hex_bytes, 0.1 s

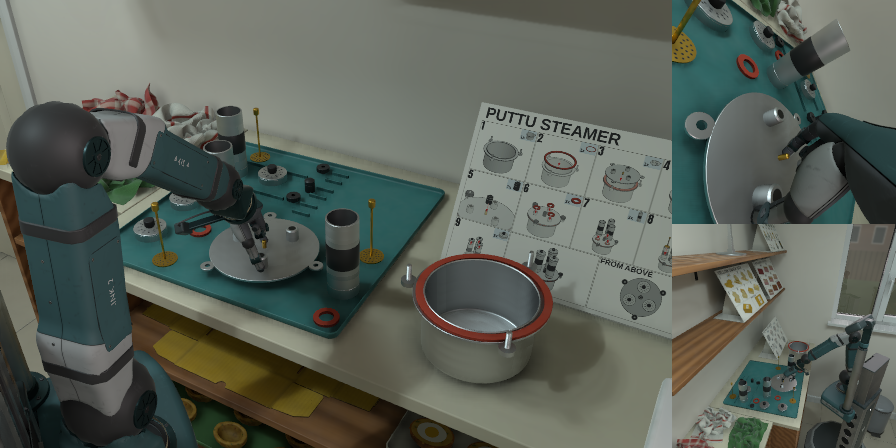R -148 744 1033, 27 96 0, 0 0 100, 46, tips 15 5 124, 15 88 126, 6 44 68. Base. Camera 781, -1 56 83, 100 2 0

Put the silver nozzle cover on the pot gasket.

7E88017B8800800800AE68008008008008008008008007ED800800800
